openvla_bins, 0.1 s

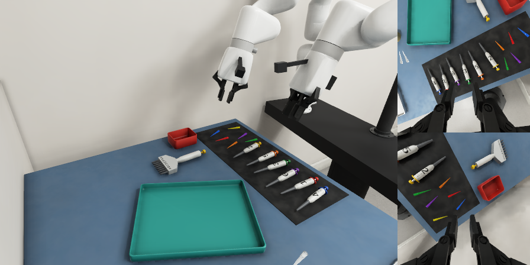R 93 -128 877, -28 93 23, -96 -26 -14, 22. L 259 -63 702, -40 87 28, -10 -35 93, 32. Camera 464, 1 -87 -49

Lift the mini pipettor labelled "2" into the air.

127 129 127 127 130 130 62 122 132 138 127 113 131 91
